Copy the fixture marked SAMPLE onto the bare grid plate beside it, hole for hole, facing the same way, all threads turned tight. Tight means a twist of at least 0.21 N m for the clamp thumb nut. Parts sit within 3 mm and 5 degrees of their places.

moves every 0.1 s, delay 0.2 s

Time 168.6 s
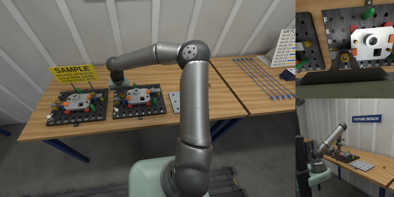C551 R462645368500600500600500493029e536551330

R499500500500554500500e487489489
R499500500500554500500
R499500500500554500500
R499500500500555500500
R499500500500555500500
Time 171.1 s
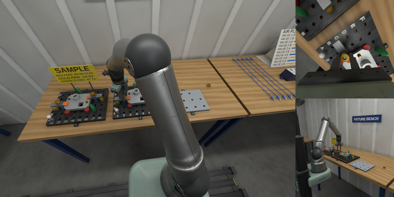C551 R462646368500600500554500584029e500537302

hold
hold
R500500500500500500510
R500500500500497500509
R500500500500485500500
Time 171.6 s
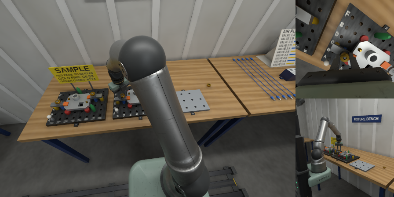C551 R462646368500600500573500568031e499538301

R500500500500472500500
R500500500500459500500e512499508
R500500500500450500500
R501500500500446500500
R500500500500446500500
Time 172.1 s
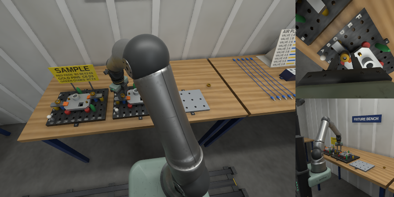C551 R462646368500600500530500595038e503537304

R500500500500446500500
R500500500500445500500
R500500500500446500500
R500501500500446500500
R500501500500446500500e514503511
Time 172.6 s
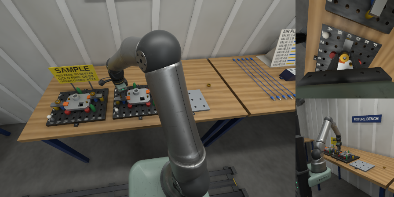C551 R462646368500600501432500574038e510537308

R500500500499446500500
R500500500499446500500
R500500500500446500500
R500500500500446500500
R500500500500445500500
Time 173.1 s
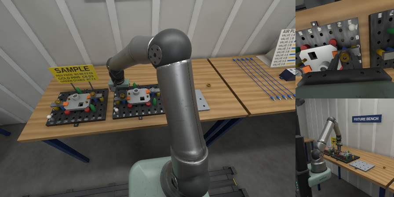C551 R462646368500600500402500478038e517539314

R500500500500446500500
R500500500500446500500e515507512
R500500500500446500500
R500500500500446500500
R500500499500446500500
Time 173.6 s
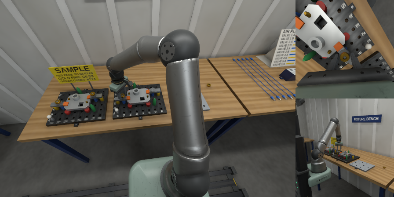C551 R462646368500600500470500404038e525542320

R500501500500446500500
R500500501500446500500e515511514
R500500500500446500500
R500501500500446500500
R500500500500445500500
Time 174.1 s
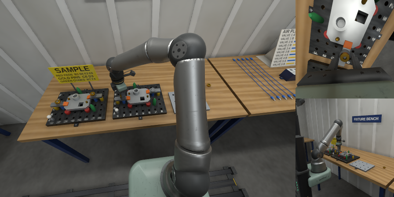C551 R462646368500600500568500427038e532548327

R500500500500446500500
R500500500500448500500e514516513
R500500500500455500500
R500500500500466500462
R500500500500481500500
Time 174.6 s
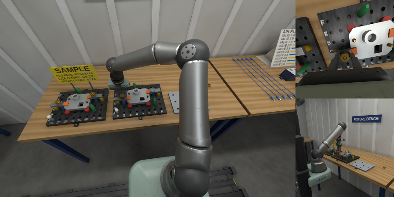C551 R462646367501600500598499520038e539555333

R500501500499497500500
R500501500500514500500
R500501500500529500500
R500501500500542500500
R500501500500550500500
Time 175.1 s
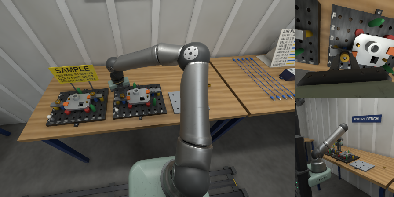C551 R462646368501600500596499528029e538555333

R500501500500554500500
R499501500500555500500e488488489
R499501500500554500500
R499501500500554500500
R499501500500554500500
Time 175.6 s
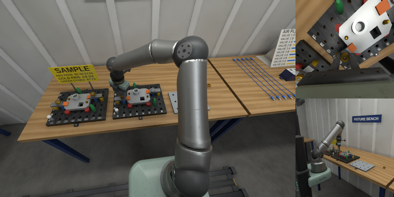C551 R462646368500600499570499428029e531547326

R499501500500554500500
R499501500500555500500
R499501500500555500500e488494490
R499501500500554500500
R499501501500554500500
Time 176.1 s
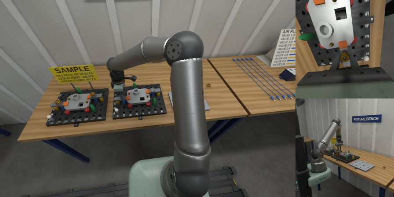C551 R462646368500600500482499402029e524542319

R499501501500554500500
R499501501500555500500
R499501501500555500500
R499501501500554500500
R499501501500554500500
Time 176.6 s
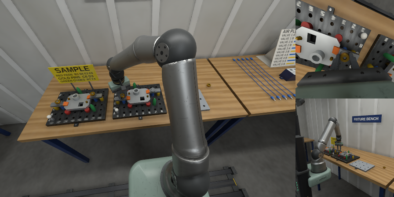C551 R462646367500600500406500466029e516539313

R500501501500554500500
R500501501500554500500e489499494
R500501501500554499500
R500501501500554499500
R500501501500554500500
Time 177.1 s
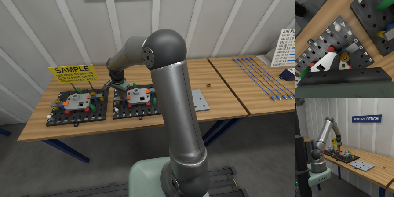C551 R462646367500600500424500565029e509537309

R500501501500555500500
R500501501500555500500
R500501500500554500500
R500501500500552499500
R500501500500545499500e492501496
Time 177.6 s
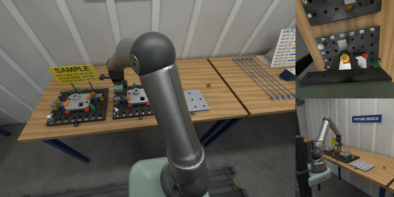C551 R462646368500600500518500598029e502537304

R500501500500535500500
R500501500500519500500
R500501500500506500500
hold
hold
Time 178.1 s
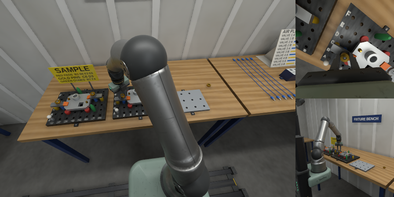C551 R462646368500600500573500569029e500538302

R500501500500499500510
R500501500500497500509
R500501500500485500500
R500500500500471500500
R500500500500459500500
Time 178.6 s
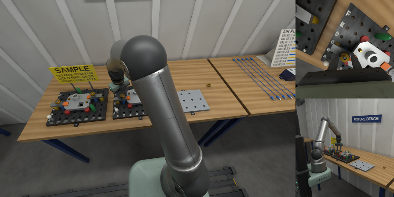C551 R462646368500600500566500575038e500538303

R500500500500450500500
R500500500500446500500
R500499500500446500500
R500500500500446500500
R500500500500446500500
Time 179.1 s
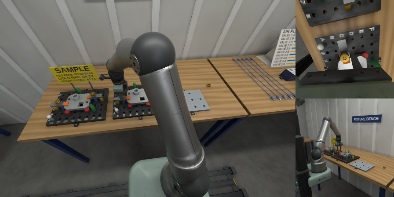C551 R462646368500600501478500598038e506537306

R500500500499446500500
R500500500499446500500
R500500500500446500500
R500500500500446500500e515503511
R500501500500446500500
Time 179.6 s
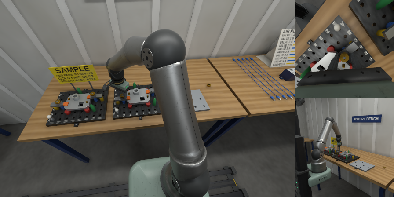C551 R462646368500600500405500530038e512538310

R501501501500446500500
R500500499500446500500
R500500500500446500500
R500500500500446500500
R500500500500445500500
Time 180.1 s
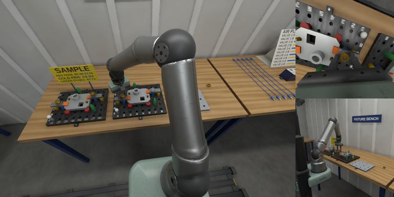C551 R462646368500600500426500432038e520540316

R500500500500445500500e515508513
R500500500500446500500
R500500500500447500500
R500500500500446500500
R500500500500446500500
